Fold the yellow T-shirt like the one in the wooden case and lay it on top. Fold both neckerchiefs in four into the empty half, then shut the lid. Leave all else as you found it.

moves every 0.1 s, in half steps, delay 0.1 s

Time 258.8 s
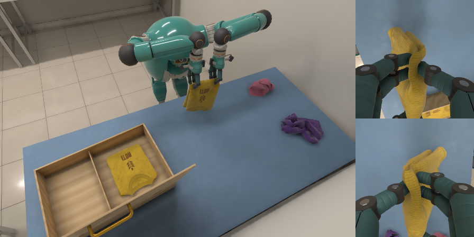C555 R532688436506598480471521593004t500489644i512509645m488511645e456647437 L561690445506598480530479407002t500509643i512490645m488490645e615637503

R499458477488498496500 L500458480488498496500e491500491
R502458477490498497500 L500460480490498497500e492498494
R502458477490498497500 L501460478490498497500
R501458478488498496500 L498458479488498496500
R499458477488498496500 L498458479489498495500
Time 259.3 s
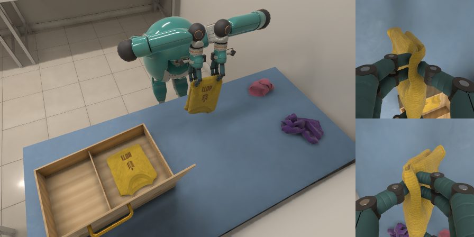C555 R533677430510595470470531590004t500489644i512509644m488511645e456643440 L561678439510595470530469410002t500509643i512490645m488490645e612636502

R500458476488498496500 L500458480491498496500
R501462478491498496500e496482512 L501462481490498497500
R500476486494500498500 L501476488
Lt500477487
hold
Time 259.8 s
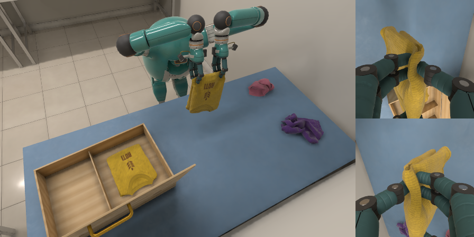C555 R532668425512592463470539587004t500489644i512509644m488510645e455640442 L561670434513592463531461413002t500509642i512490645m488490645e609633502

hold
L500500500
Lm500520490
hold
hold
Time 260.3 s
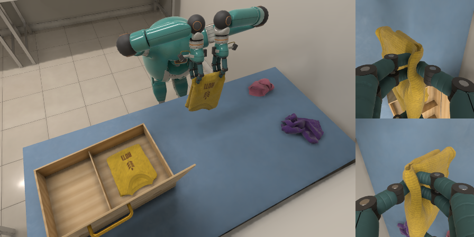C555 R533668425512592463470539587004t500489644i512509644m488510645e455640442 L561670434513592463531461413002t500509643i512489645m488490645e609633502

hold
hold
hold
hold
hold
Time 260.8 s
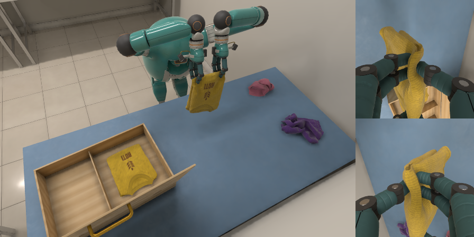C555 R533668425512592463470539587004t500489644i512509644m488510645e455640442 L561670434513592463531461413002t500509643i512489645m488490645e609633502

hold
hold
hold
hold
hold
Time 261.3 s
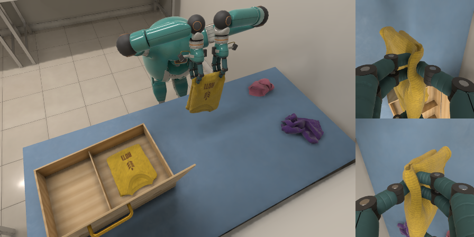C555 R533668425512592463470539587004t500489644i512509644m488510645e455640442 L561670434513592463531461413002t500509643i512489645m488490645e609633502

hold
hold
hold
hold
hold
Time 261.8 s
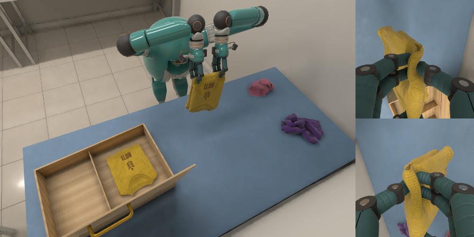C555 R533668425512592463470539587004t500489644i512509644m488510645e455640442 L561670434513592463531461413002t500509643i512489645m488490645e609633502

hold
hold
hold
hold
hold
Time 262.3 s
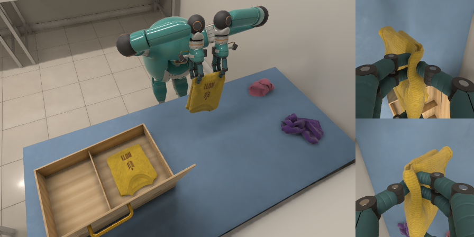C555 R533668425512592463470539587004t500489644i512509644m488510645e455640442 L561670434513592463531461413002t500509643i512489645m488490645e609633502

hold
hold
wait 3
B501499500
B501497501
B501495501
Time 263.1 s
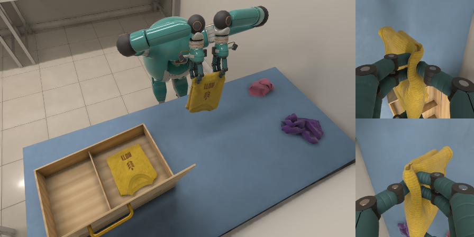C555 R532668424512592463470539587004t500489644i512509644m488510645e455640441 L561670434513592463531461413002t500509643i512489645m488490645e609633502

B501492501
B501490502
B502487502
B502485503
B503483503
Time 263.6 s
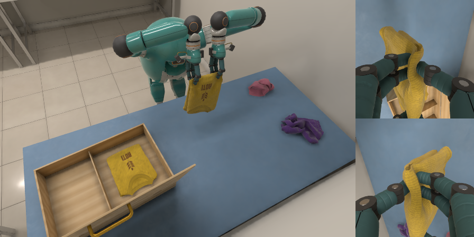C555 R528668422513592463469539587004t500489644i512509644m488510645e450640438 L556670432513592464531461413002t500509643i512489645m488490645e604633500

B503481504
B503478504
B503476504
B504475504
B504473505
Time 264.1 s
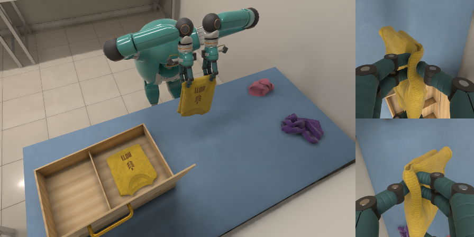C555 R519668416513592464468539586004t500489644i512509644m488510645e441640432 L547670427513592464533461414002t500509643i512489645m488490645e593633496

B504471505
B505469506
B505468506
B505467506
B505465506
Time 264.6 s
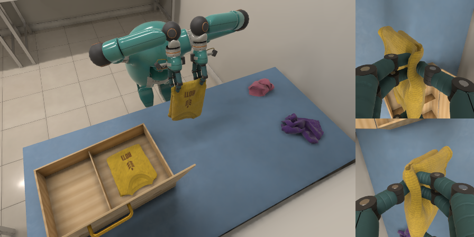C555 R507668409514592464466539586004t500489644i512509644m488510645e429640423 L534670420514592464534461414002t500508643i512489645m488490645e579633490

B506464506
B506463507
B506462507
B506461507
Li500519491 B506461507
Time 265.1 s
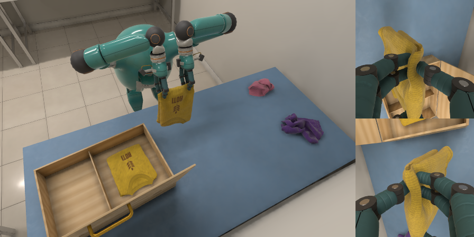C555 R492668399515592464464539585004t500489644i512509644m488510645e413640411 L519670411515592464537461415001t500508643i512489645m488490645e563633482

B506461507
B506460507
B506460507
B506460508
B506460508
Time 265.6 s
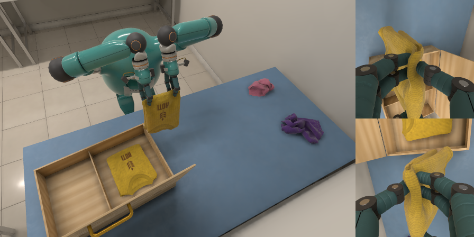C555 R476668388516592465462539584004t500489644i512509644m488510645e398640398 L503670401516592465539461416002t500508643i512489645m488490645e545633473

B506460507
B506461507
B506462507
B506462507
B506463506
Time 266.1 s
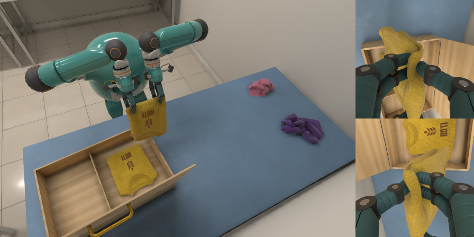C555 R462668377517592465459539583004t500489644i512509644m488510645e383640385 L489670391517592465541461417001t500508643i512489645m488490645e528633464

B506464506
B505465506
B505466506
B505467506
B505469506
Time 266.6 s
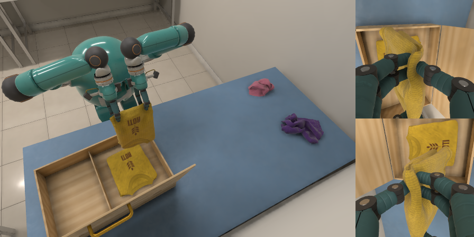C555 R449668367518592465457539582004t500489644i512509644m488510645e370640373 L475670381518592466543461418001t500508643i512489645m488490645e513633455

B504471506
B504473505
B504475504
B504476504
B503478504
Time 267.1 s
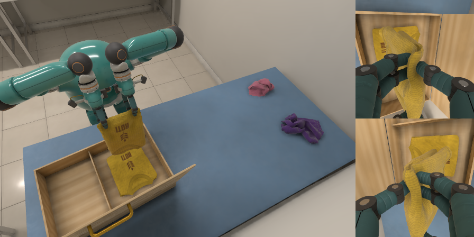C555 R439668359518592466456539581004t500489644i512509644m488510645e360640364 L465670374518592466545461419001t500508643i512489645m488490645e502633449

B503481504
B503483503
B502485503
B502487502
B502490502
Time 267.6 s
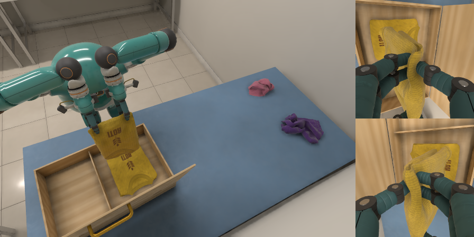C555 R433668354519592466455539580004t500489644i512509644m488510645e354640358 L459670369519592466545461420001t500508643i512489645m488490645e495633444

B501492501
B500494501
hold
hold
hold
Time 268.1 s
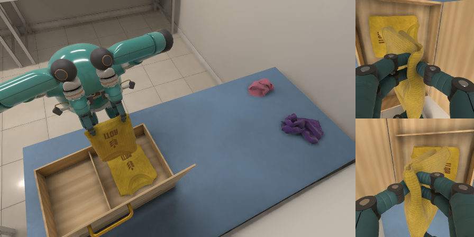C555 R431668353519592466455539580004t500489644i512509644m488510645e352640356 L457670368519592466546461420001t500508643i512489645m488490645e493633443

hold
hold
hold
hold
hold
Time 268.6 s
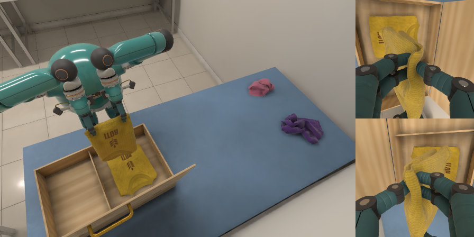C555 R431668353519592466455539580004t500489644i512509644m488510645e352640356 L457670368519592466546461420001t500508643i512489645m488490645e493633443

hold
hold
hold
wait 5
R514502483497500498500 L514502483497500498500
R528506468493500495500 L528506468495500497500
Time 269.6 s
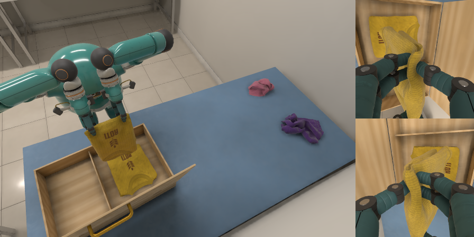C555 R432668353519592466455539580004t500489644i512509644m488510645e353640356 L458670367519592466546461420001t500508643i512489645m488490645e493634443

R535510461492498497500 L535510461492500497500
R535508461492498497500 L535508461492500497500
R534506463493500495500 L536506464493498495500
R531506463492500494500 L534506463492500494500
R532506462491498496500 L532508462491500496500
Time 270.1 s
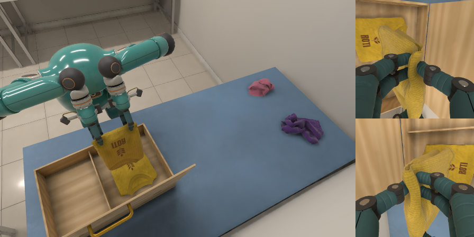C555 R441670342522589461456545578004t500489644i512509644m488510645e359643355 L467672357523589461544455423001t500508643i512489645m488490645e494637440

R534506463491498496500 L534506463492500497500
R534506463493500495500 L534506463493498495500
R534508463493500495500 L531508463493500495500
R527514465493500495500 L526514464493500495500
R520520468495500497500 L522520469
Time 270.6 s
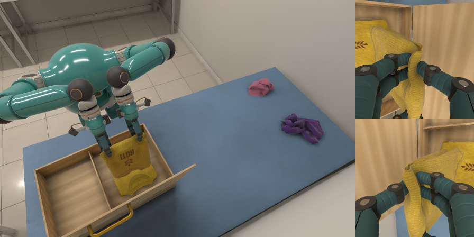C555 R450672332526586455457552574004t500489644i512509644m488510645e365646355 L476674347526586455543448426001t500508643i512489645m488490645e495641437

R517522470 L518522471496500499500e498508489
R517522470496498499500 L518522468496500499500
R517524470494498498500 L517522470497500498500
R517522470 L517524470497500498500
R517522470497500498500 L517524470497500498500
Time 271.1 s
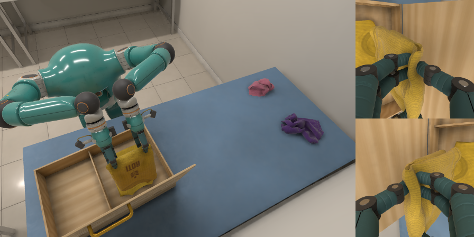C555 R455678323527583452458555572004t500489644i512509644m488510645e368650354 L481680338527584453542445427001t500508643i512489645m488490645e494644433

R517522470 L518522471497500498500
R512526479 L512524479
R508528489498500499500 L507528487
R505530493 L506530492
R503528492 L505530493
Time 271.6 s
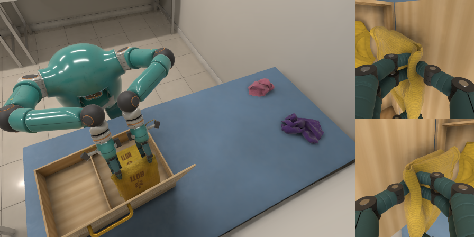C555 R459685318528583451459556572004t500489644i512509644m488510645e370655352 L484687332528583451541444428001t500508643i512489645m488490645e495648430

R503530492e498506496 L505530493
R503530492 L506530492
R505528493 L504528491
R503528492 L503528492
R503516495 L503516495
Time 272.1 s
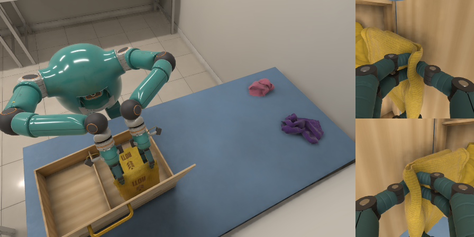C555 R460693316528583451459556572004t500489644i512509644m488510645e370657351 L485695330528583451541444428001t500508643i512489645m488490645e496652428

R501506498 L501504498
hold
hold
hold
hold
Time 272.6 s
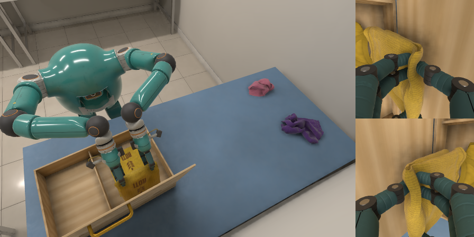C555 R460695315528583451459556572004t500489644i512509644m488510645e370658351 L485696330528583451541444428001t500508643i512489645m488490645e496652428

L499500502
hold
hold
hold
hold
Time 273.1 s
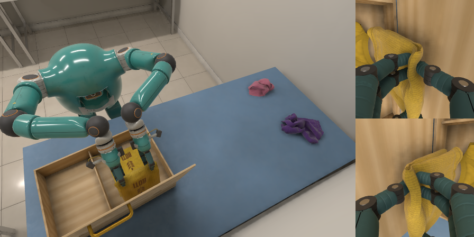C555 R460695315528583451459556572004t500489644i512509644m488510645e370658351 L485697330528583451541444428001t500508643i512489645m488490645e496652428

hold
hold
hold
hold
hold
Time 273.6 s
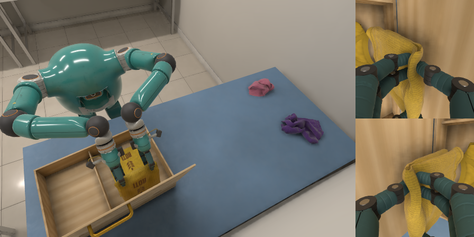C555 R460695315528583451459556572003t500489644i512509644m488510645e370658351 L485696330528583451541444428001t500508643i512489645m488490645e496652428

hold
hold
hold
hold
hold
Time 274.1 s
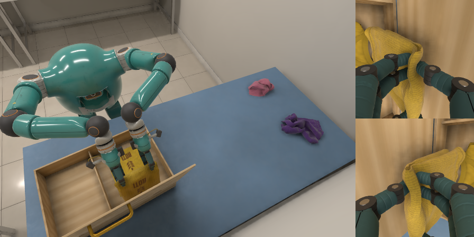C555 R460695315528583451459556572003t500489644i512509644m488510645e370658351 L485696330528583451541444428001t500508643i512489645m488490645e496652428

hold
R499502502 L499500502
R495510507 L495510507
R492520511502500501500 L493520513502500501500
R491524516 L491526516
R491524516502500501500 L491524516503500502500
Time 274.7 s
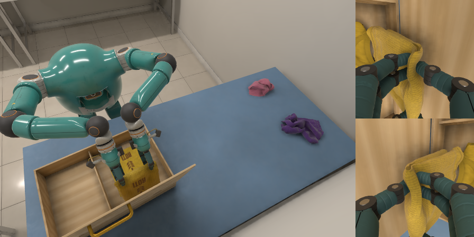C555 R459698317528583452459556572003t500489644i512509644m488510645e368659350 L484699332528583452541444428001t500508643i512489645m488490645e497653429

R490522517503500502500 L490522517503498502500
R488518521505500503500 L488518521505498503500
R488516521506500502500 L488516521505500503500
R488516521506500502500 L488516521505500503500e503494507
R488516521505500503500 L488518521505500503500
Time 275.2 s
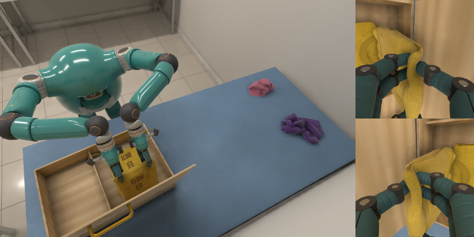C555 R456703322526585455458552574003t500489644i512509644m488510645e366660349 L481705337526585455543448426001t500508643i512489645m488490645e499653431

R489516522503500502500 L488516521
R488522523505500503500 L488522523505500503500
R485524524505500503500 L487524525508500503500
R484526526505500503500 L485526524508500503500
R484526526506500502500 L485526524505500503500
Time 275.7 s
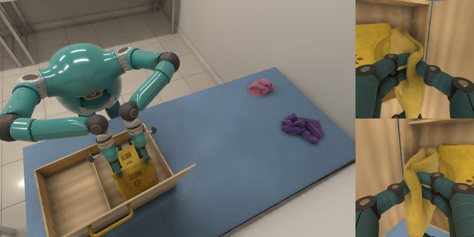C555 R452709329524588458456548576003t500489644i512509644m488510645e364661347 L478711343524588459544453424001t500508643i512489645m488490645e501653432

R486526527508500503500 L484526526505500503500
R487526525507500505500 L484526526505500503500
R485526524505500503500 L485526524505500503500
R484526526505500503500 L487526525507500505500
R484526526505498503500 L486526527508500503500
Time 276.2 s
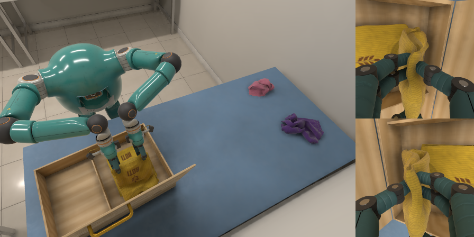C555 R448716336521591463455542579003t500489644i512509644m488510645e362663346 L473718350521591463545458422001t500508643i512489645m488490645e503655434

R485526524506500502500 L485526524506500502500
R486526527508500503500 L485526524507500505500
R486528527508500506500 L484528526508500506500
R486528527510500507500 L485528528509500504500
R485528528511500505500 L485528528511500505500
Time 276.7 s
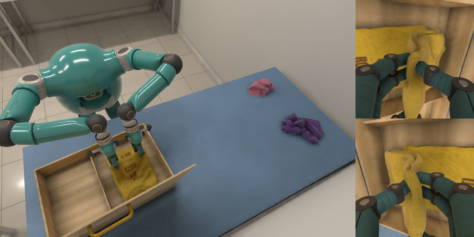C555 R444723343517594469453535581003t500489644i512509644m488510645e361666345 L469725358517594469547465419001t500508643i512489645m488490645e504657434

R483526527509500504500 L484526526510500507500e502502501
R483526527508500506500e497506498 L484526526508500506500
R483526527510500507500e498502499 L484526526509500504500
R486526527511500505500 L486526527511500505500
R486528527509500504500 L484528526510500507500
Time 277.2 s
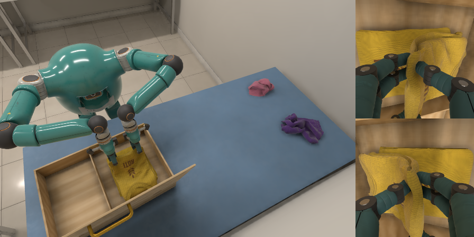C555 R440730350512597478452525584003t500489643i512509645m488511645e360668344 L465732365513597478548474416001t500508643i512489645m488490646e504658434

R486530527509498504500 L483530527510500507500
R486524527508500506500 L484524526509500504500i500520490
R485522524508500506500 L487524522509500504500
R487522522509500504500 L488524523508500506500
R487524522509500504500 L488522523508500506500
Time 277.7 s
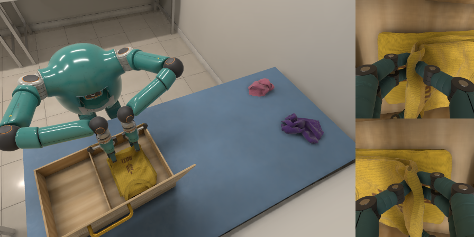C555 R436738358508599486451516586003t500490643i512509645m488511645e360672343 L461740372508599486549484414001t500508643i512489645m488490646e505662433

R487522522508500506500 L487522522508500506500
R487522522510500507500 L487522522509500504500
R487522522509500504500i500481491 L488522521509500504500
R488522521509500504500m500480490 L489522519508500506500
R493514513 L492514514505500503500
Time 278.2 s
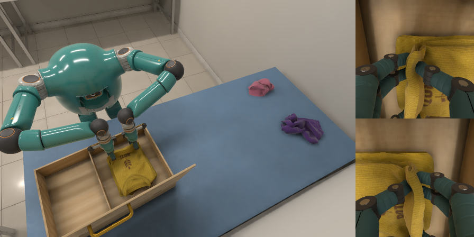C555 R432744364504600494450507587003t500490643i512509645m488511645e360676343 L457746378503600494550493414001t500508642i512489645m488489646e506665432

hold
hold
hold
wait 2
R500498500508500506500 L500500500511500505500
R500498500519500511500 L501498498519500511500
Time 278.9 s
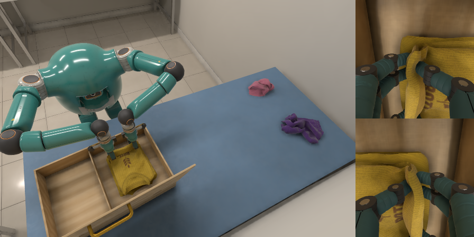C555 R431745365502600496450504587003t500490643i512509645m488511645e361677343 L457747380502600496550496413001t500508642i512489645m488489646e506666432

R501500498523500512500 L500500497522500513500
R501500498522500513500 L498500499524500515500
R500498500522500513500 L500500500524500515500t500478487
R500498500522500513500 L503498500522502513500
R501500498522500513500 L500500500522502513500
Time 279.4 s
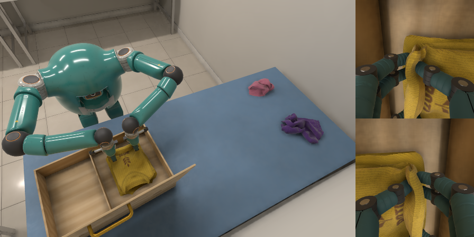C555 R431744365490598517451480585003t500490643i512510645m488511645e364681343 L456746380489598518549521415001t500507642i512489646m488489646e505671428

R501500498522500513500 L500500500522500513500
R500500500522500513500 L500500500523500512500
R500500500522500513500 L500498500521500512500t500479488i500520490m500520490
R499498502514500508500t500522488i500482491m500481491 L499498502514500508500t500481490i500518492m500518491
R498498503506500502500t500519490i500484492m500483492 L499498504508500503500t500484492i500516493m500516493
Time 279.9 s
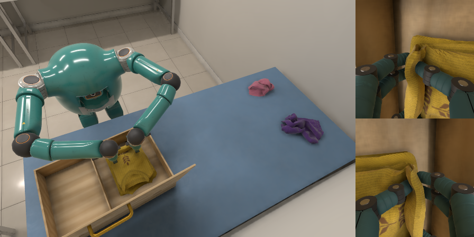C555 R431744365478590537455457578003t500491643i512510645m488511646e369685344 L456746380478590537545543421001t500507642i512489646m488489646e502676423

R497496505502500501500t500515493i500487494m500486494 L497496505t500489495i500512495m500512495
R497496505502500501500t500513494i500489495m500488495 L497496505502500501500t500491497i500510496m500510496
R497496505503500502500t500509497i500492497m500491497 L497496505502500501500t500495498i500507497m500507497
R497496505t500499500i500501499m500499499 L497496505502500501500t500504501i500500499m500500499
R497496505502500501500t500493502i500506501m500505500 L497496505503500502500t500509502i500496500m500495500
